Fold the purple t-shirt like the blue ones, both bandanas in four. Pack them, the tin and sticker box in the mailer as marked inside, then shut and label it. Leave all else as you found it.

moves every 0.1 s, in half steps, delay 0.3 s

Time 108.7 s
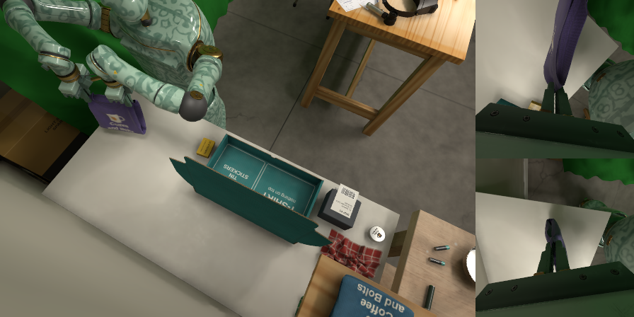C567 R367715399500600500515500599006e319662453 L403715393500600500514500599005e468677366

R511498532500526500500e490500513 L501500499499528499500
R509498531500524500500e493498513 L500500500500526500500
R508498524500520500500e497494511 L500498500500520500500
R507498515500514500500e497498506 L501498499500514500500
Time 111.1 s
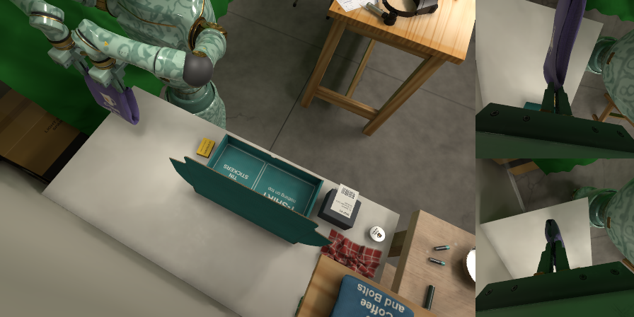C567 R371692411500600499547500588006e320643463 L404693393500600499548501588005e474649377

hold
hold
hold
R501496501
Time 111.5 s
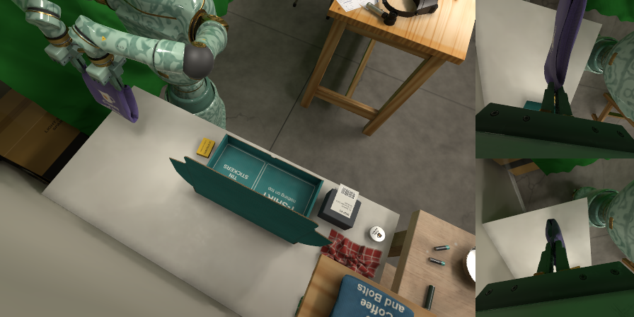C567 R371690410500600500547500588006e321640463 L404691393500600500547500588005e475643379

hold
hold
B500503500
B500508500
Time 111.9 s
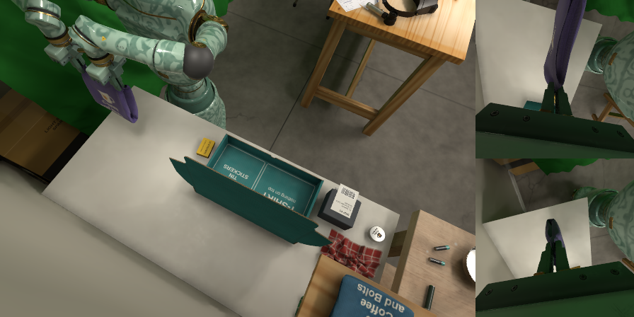C567 R371690410500600499547501588006e321640463 L404690392500600499547501588005e475643379

L503498500 B500513500
B499518500
B499522500
B499527500
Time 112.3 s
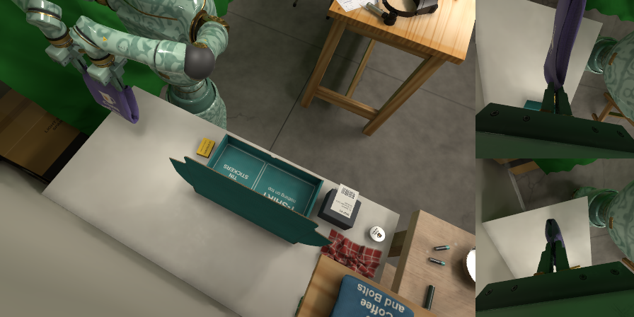C567 R372690409500600499547500588006e322640462 L405690392500600499547501588005e476643378

B500532500
B500536500
B499540500
B498544500
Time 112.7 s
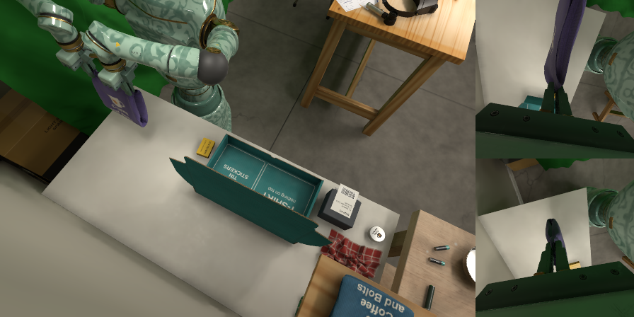C567 R382690405500600499547501588006e331640458 L415690387500600499547501588005e485643374

B499548500
B499551500
B499553500
B499556500
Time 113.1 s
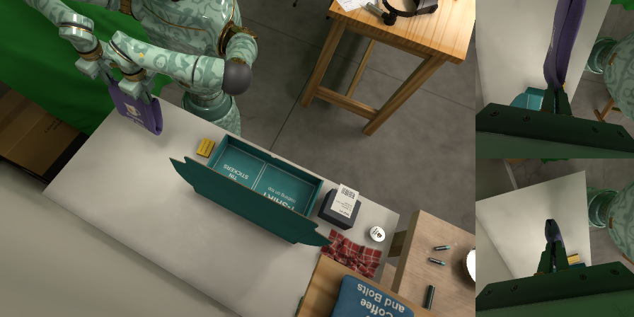C567 R399690396500600499547501588006e346640450 L432690379500600499547501588005e501643366

B499559500
B498560500
B498561500
B498562500
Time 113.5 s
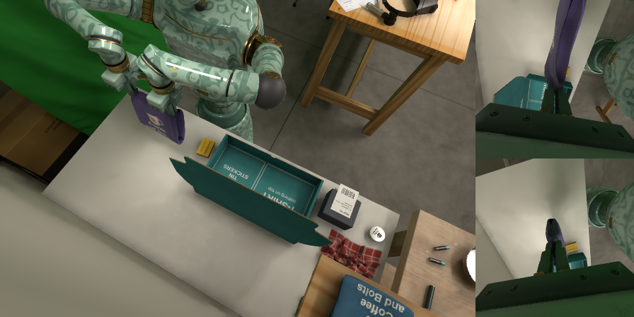C567 R423690384500600499547501588006e373640437 L456690366500600499547501588005e528643352

B499563500
B499563500
B498564500
B498563500
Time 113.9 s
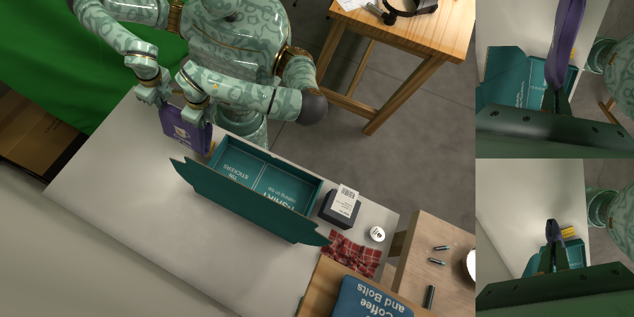C567 R445690373500600499547501588006e392640428 L478690355500600499547501588005e546643343

B499561500
B499560500
B498558500
B498556500
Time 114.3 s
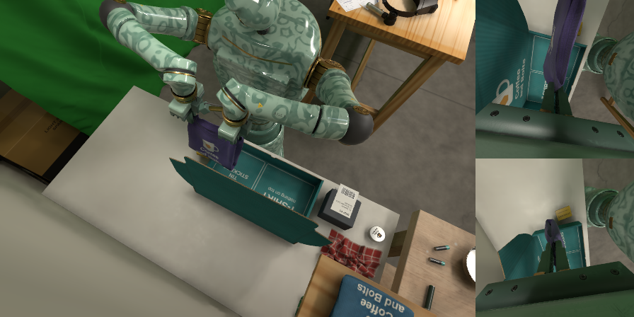C567 R470690360500600499547501588006e417640415 L503690343500600499547501588005e571643330

B499553500
B499551500
B499548500
B499544500
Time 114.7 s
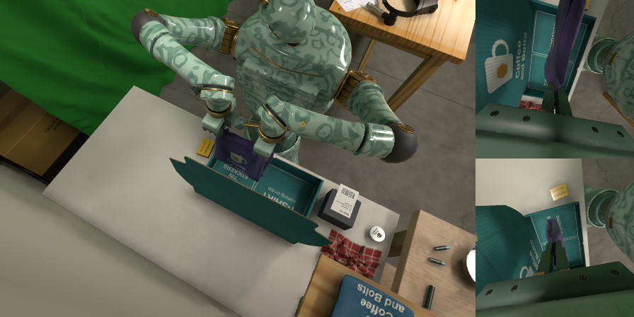C567 R493690349500600499547501588006e440640403 L526690331500600499547501588005e595643319

B499540501
B499535501
B499531500
B500527500
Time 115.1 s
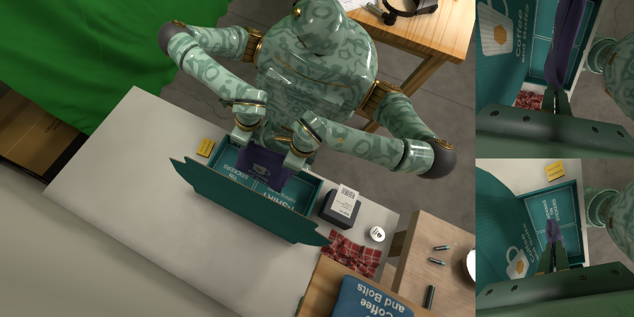C567 R512690340500600500547501588006e459640394 L545690322500600500547501588005e614643309

B500523500
B499518500
B499512500
B500507500
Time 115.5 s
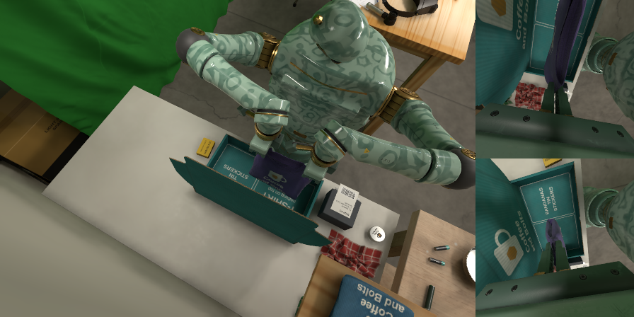C567 R523690334500600499547501588006e472640387 L557690316500600499547501588005e626643303

hold
hold
hold
hold
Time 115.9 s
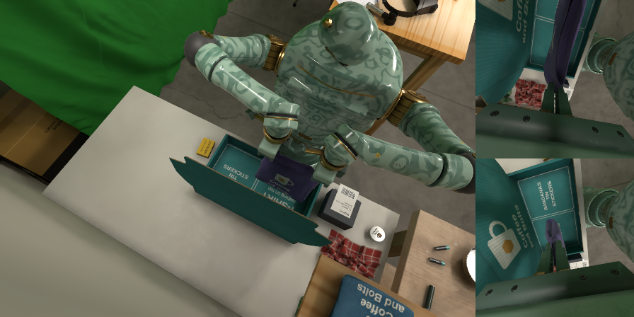C567 R528690332500600499547501588006e478639385 L561690314500600499547501588005e632643300

hold
hold
hold
hold
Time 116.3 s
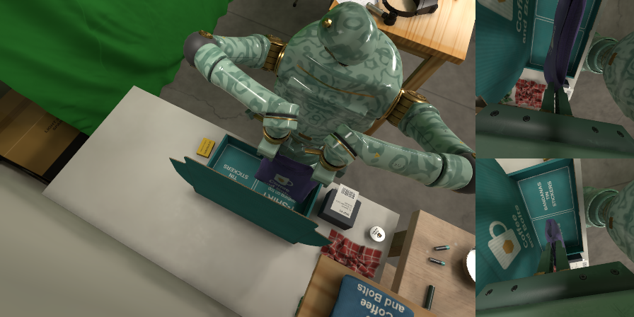C567 R528690332500600499547501588006e478640385 L561690314500600499547501588005e632643300

hold
hold
hold
hold
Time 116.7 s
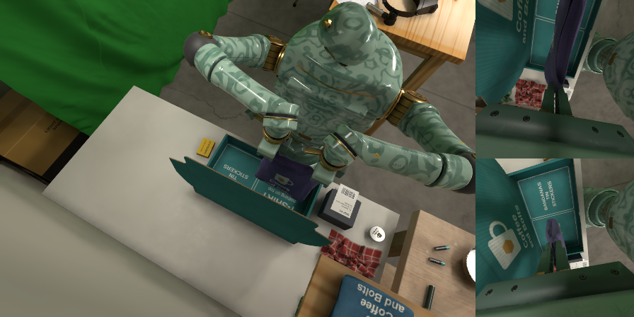C567 R528690332500600499547501588006e478640385 L561690314500600499547501588005e632643300

R501504493496500502500 L500504494496500502500
R501512484490500504500 L501512484490500504500
R501520476485500510500 L502520474485502507500
R502526469480500512500 L501526467480502512500
R498532465478502512500 L499532463476500513500
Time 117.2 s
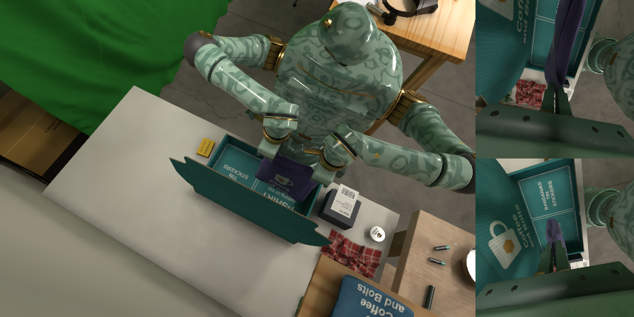C567 R528691330499600497547503588006e477640384 L560691313499600497547503588005e632644300

R495534465476502513500 L496534463475500512500
R491534466475500515500 L494534466476500513500
R489534468476500513500 L489534468476500513500
R488534469479500510500 L488534469479502510500
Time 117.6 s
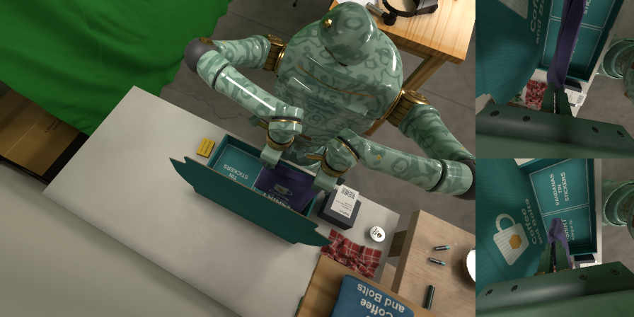C567 R527697323490598483547520586006e478643380 L560698305491598482546520586005e636649297

R485536472483500509500 L487536471483502509500
R482538472485500507500 L484538471485500507500
R487538473485500507500 L485538472485500507500
R488538480487500507500 L490538479486500509500
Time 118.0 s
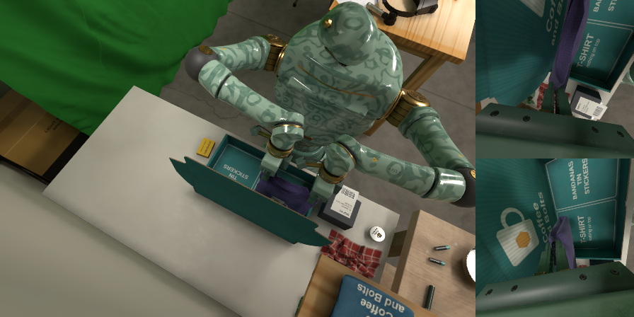C567 R525704317483593468544536582006e477647378 L558705299483593468545536582005e637655295

R491538486489500506500 L493538485487500507500
R494540492 L496540490
R496540496 L497540497
R499532499 L500532500
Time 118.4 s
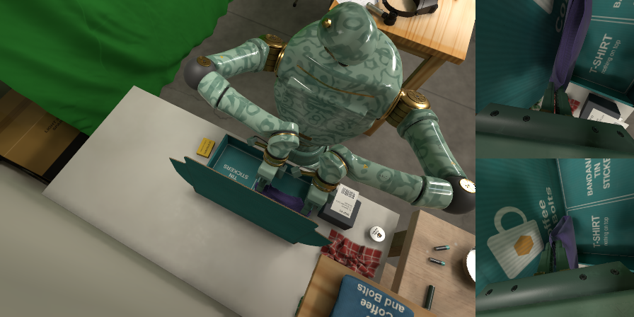C567 R522714310477588458542548577006e476654375 L555714292477588458542548577005e636664292

R500522500499500501500 L500522500
R501510501
L501502501
hold
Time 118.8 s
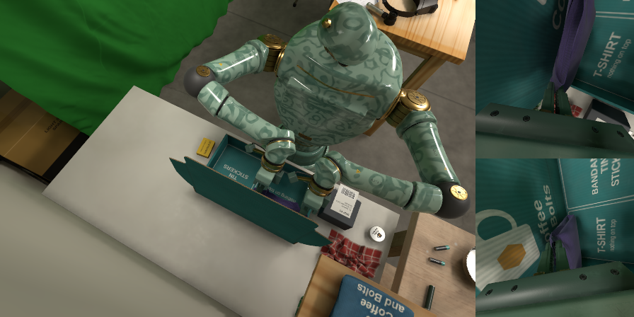C567 R521721309477587457542549576006e475658373 L554722291476587456542550576005e635668291

hold
hold
hold
hold
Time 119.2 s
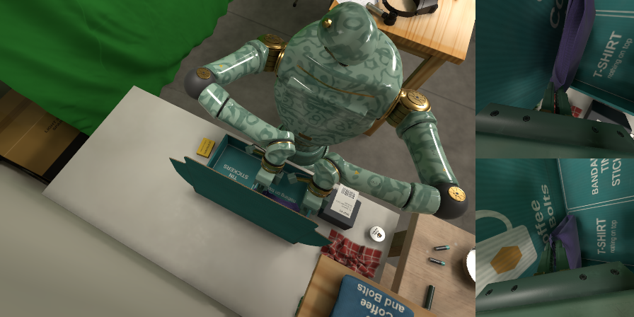C567 R521723309476587456541550576006e476659373 L554723291476587456542550576005e635669291

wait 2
R503502506 L503502506
R507506513 L507506510500498500500
R510512521501500499500 L513510518
R512516525 L515514525501500499500
R515520528503500497500 L515518528503500497500
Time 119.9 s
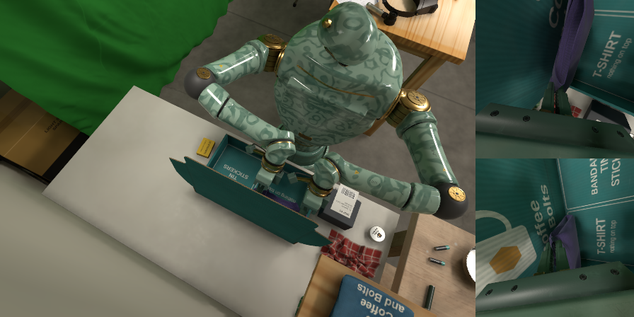C567 R521723310476587456541550576006e475659373 L554724292476587456541550576005e635669291

R516522529504500498500 L515522531504500498500
R516522529504500498500 L515522531504500498500
R516522529504500498500 L515522528503500497500
R515522528504500498500 L515524528503500497500
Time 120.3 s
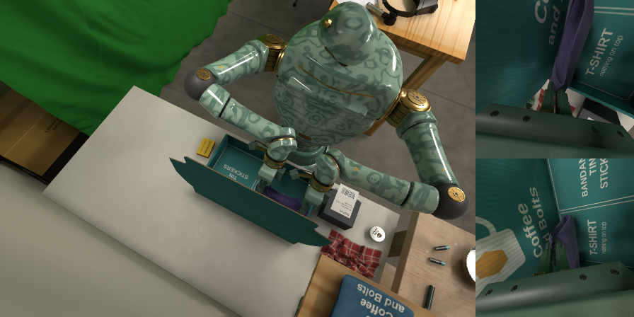C567 R524727315478588458542548577006e475660373 L557728297478588458541548577005e636669291

R513524527504500498500 L515524528504500498500
R515526528506500497500 L513524527506500497500
R515524528507500496500 L513526527506500497500
R513526527507500496500 L513526527506500497500
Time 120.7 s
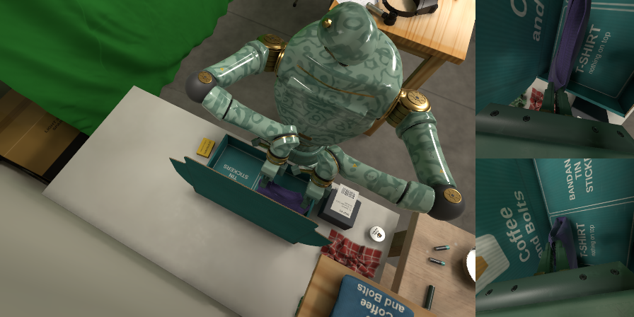C567 R528733322479590461542545579006e476662371 L561734304479590461542545579005e635672291

R515528525506500497500 L515526525506500497500
R515528525506500497500 L515528525507500496500
R513528527507500496500 L513528527507500496500
R512528525507500496500 L512528525506500497500
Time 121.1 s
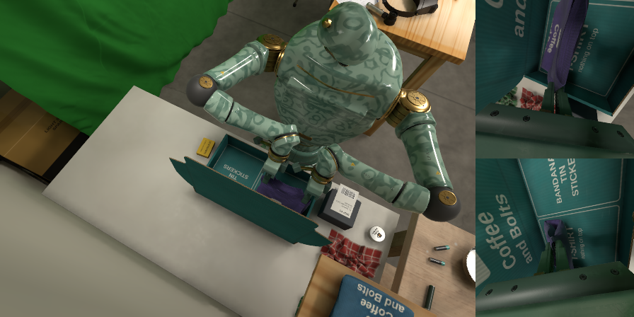C567 R531739327481592465544540581006e477664370 L564739309481591464543540581005e634674290

R512528522506500497500 L512530522506500497500
R512530522506500497500 L512530522506500497500
R512530522506500497500 L512530522507500496500
R512530522507500496500 L512530522507500496500
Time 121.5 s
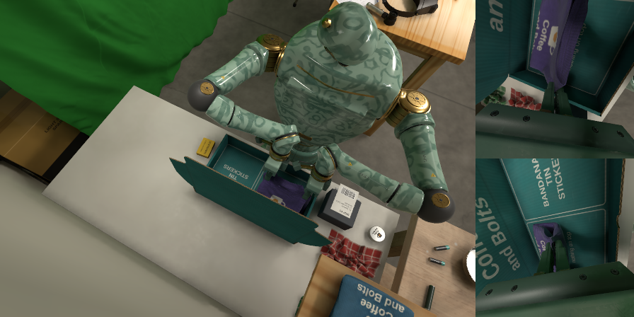C567 R534746333484594470545534583006e477668368 L567747315484594469544535583005e633678290

R510532521508500497500 L512530520508500497500
R512534520508500497500 L512534520508500497500
R512534520508500494500 L510534518507500496500
R509534517508500494500 L509534517507502496500
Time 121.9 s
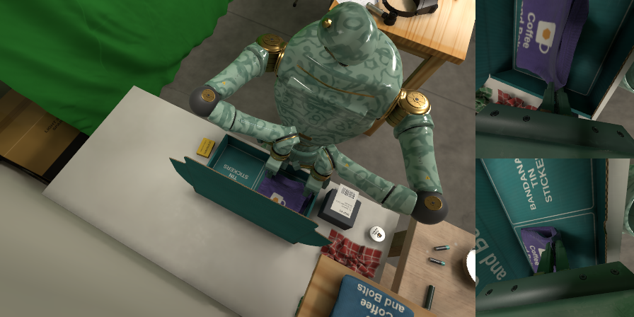C567 R536752337486596474545529584006e478672367 L569753319486596474545530584005e632682290

R507534515507500496500 L507534515510502496500e504536504
R507534513507500496500 L507534513507500496500
R504530510506500497500 L506532508506500497500
R502524507504500498500 L502524507504500498500
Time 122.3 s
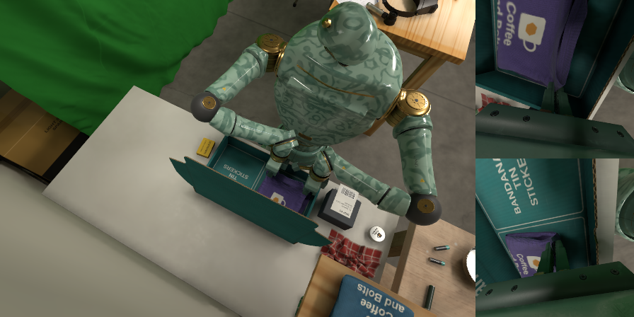C567 R538761341490598481546522586006e478680366 L571762323490598481546522586005e632690290

R502516504504500498500 L502516504504500498500
R501508501 L501508501
L501502501
hold
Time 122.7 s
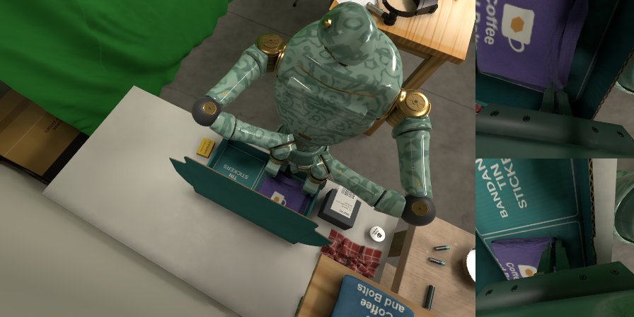C567 R539766342492598484547518587006e478684366 L572767325491598484546518587005e632694291

hold
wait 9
R500500503 L501500501501500499510
R500500503501500499508
R500500503503500497500 L501498501503500497500
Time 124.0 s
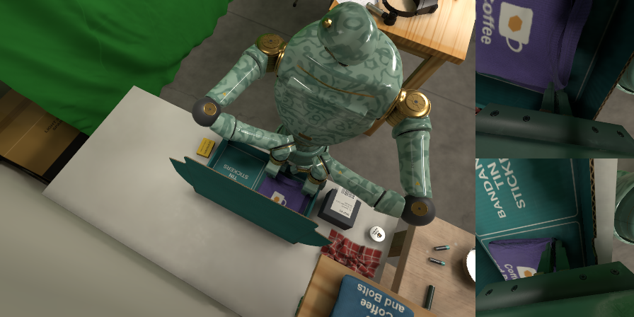C567 R539767342492598485547517587006e478685366 L572767325491598485546518587005e633694291

R501498501504500498508 L501498501503500497508
R501498501 L503498503
R502498504501500499500 L503498503504500498500
R503498506506500497500 L502498504507500496500
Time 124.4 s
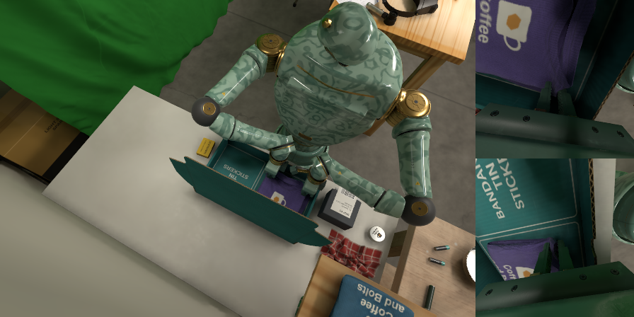C567 R539767343493599486547515587022e478685366 L572767325493599486546515587023e632694291

R503498506511500494500 L502498507510500496500
R504496510515500490500 L506498511515500493500
R509496517520500488494 L509496517521500490494
R510498521520500491500 L509496520518500490500
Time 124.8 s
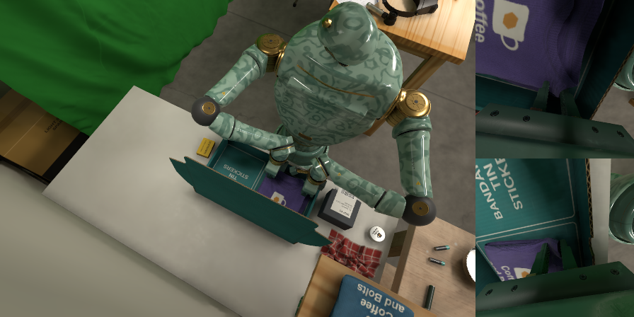C567 R540767344495599490547512588022e478685366 L573767326495599490547511588023e633694291

R510496521517500491497 L510496521517500491500
R510494518513500493500 L509494517513500493497
R506494511507500496500 L507492510507500496500
R503490506 L503490506
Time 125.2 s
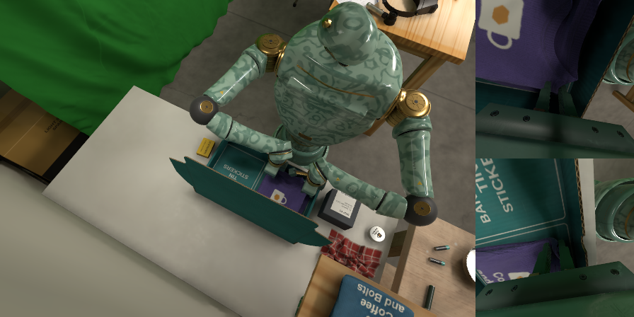C567 R542766348503600505547494588013e476685368 L575767330503600505547494588017e633693291

R501484501 L500486503
R501480501499500501500 L501480501499500501500
R501480501 L501478501
R500482500 L501482501
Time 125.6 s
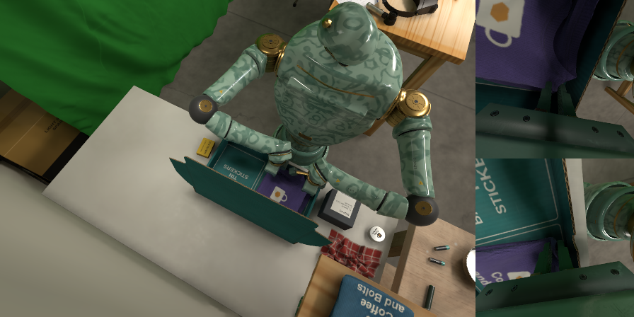C567 R542764349505600508547490588013e476684368 L575764331505600508547490588014e633692290

R500484500500500500503 L500486500499500501503
R499480499499500501500 L499482499
R499474499494500503503 L499474499496500502500
R497460497493500504500e494472506 L498460496492500503500
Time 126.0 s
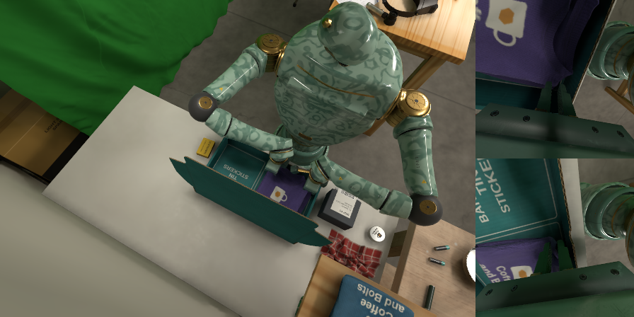C567 R542760349505600508547491588014e476681368 L576761331504600508547491588014e634689290

R494446494492500506503 L498446493490500504506
R491438495493500504500 L500438492493500504500
R490436493494500503503 L501436487494500503503
R486436492 L501436484
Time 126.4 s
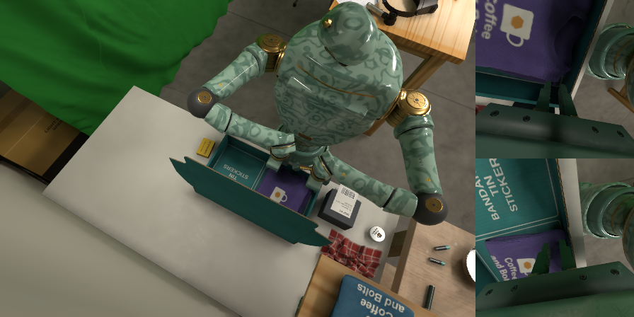C567 R542753348502600503547496588022e475677369 L575754330502600503547496588023e634684290

R483438492500500500503 L501438482500500500503
R480440492 L504440479
R480446492 L505444480
R484458493 L505458483
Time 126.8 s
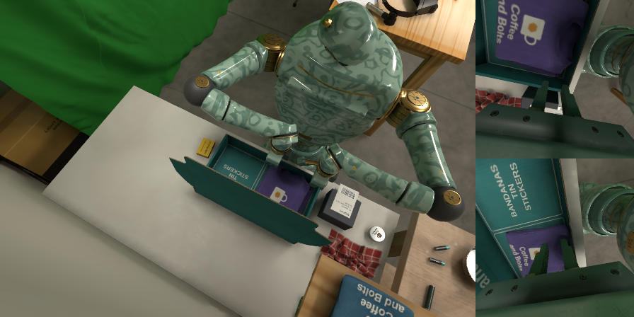C567 R539739347500600500547500588028e474666372 L575740327500600500547500588029e636673290

R487470496 L504472487
L501486493
R499496501500500500503
hold
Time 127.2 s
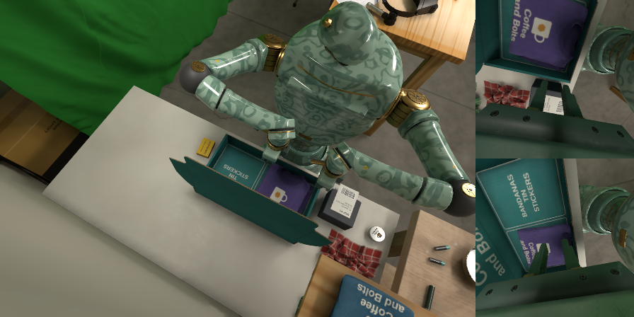C567 R535728345500600500547500588028e472658377 L576729323500600500547500588029e641665292

hold
hold
hold
R498508493 L496508496
R495518485 L488518489
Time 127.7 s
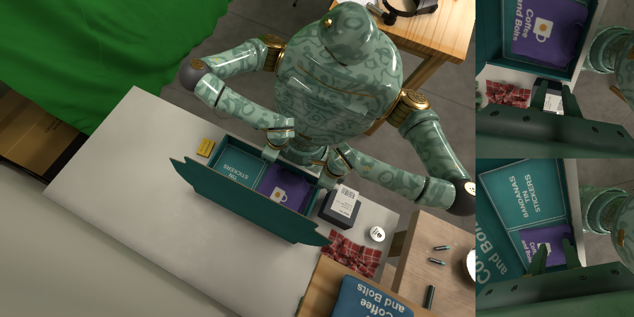C567 R534727345501600500547500588031e471657379 L576728322500600500547500588029e642664292

R494532475 L481530482
R492542468 L474540478
R492550468 L473546477
R494552469499500501500 L474550475
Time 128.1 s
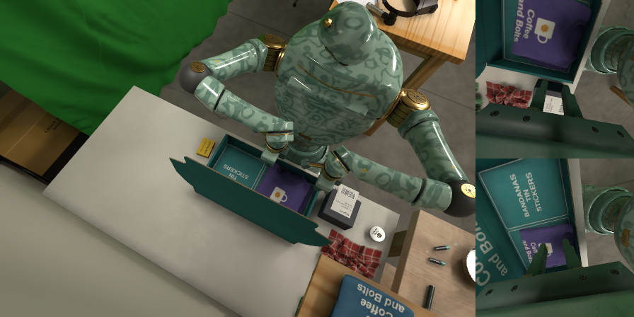C567 R534730343501600500547500588031e472659378 L575731320500600500547500588029e641666292

R494552469 L475552477499502501500
R495554470 L477554478
R495554473 L477554478e482548499
R495554476 L475554479e483548500
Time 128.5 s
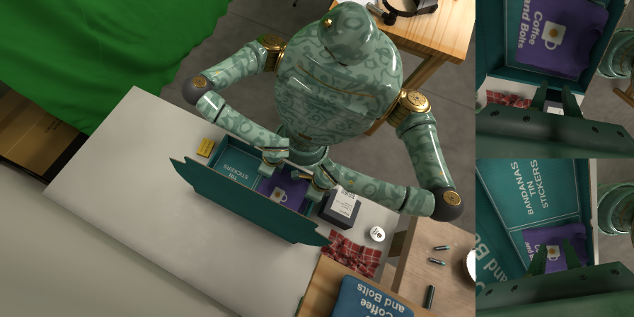C567 R532741335500600500547500588031e472667373 L569742315500600500547499588029e636674290

R498556479 L477554481
R500556480 L480556481
R501554484 L486556486
R500552492 L491552492
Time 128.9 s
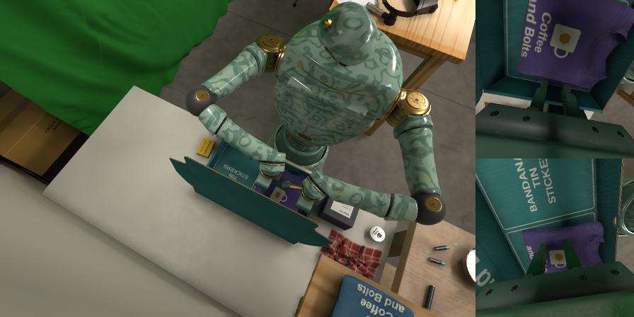C567 R531754329500600500547500588031e474677370 L563754310500600500548500588029e632684290

R500540497 L496540496
R500526500500500500497 L500528500
R499512501500500500496 L501514501
hold
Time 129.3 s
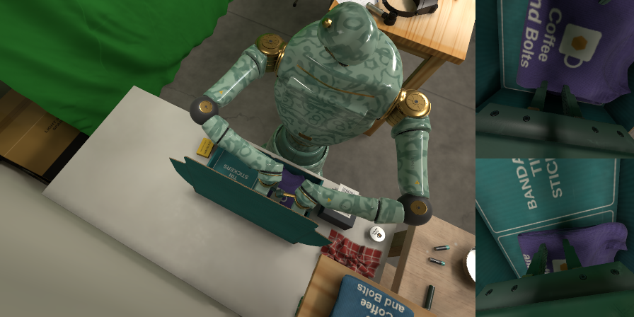C567 R531767326500600500547500588031e477687368 L560767307500600500548500588029e629694291

R500500500499500501503
hold
hold
hold
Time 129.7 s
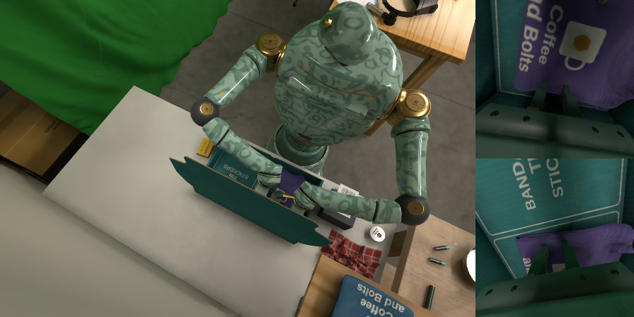C567 R531768326500600500547500588027e477688368 L560769307500600500548500588029e629695291

hold
hold
hold
hold
R500500500
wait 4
L500500500
hold
R500502500
hold
R500500500 L500502500
hold
hold
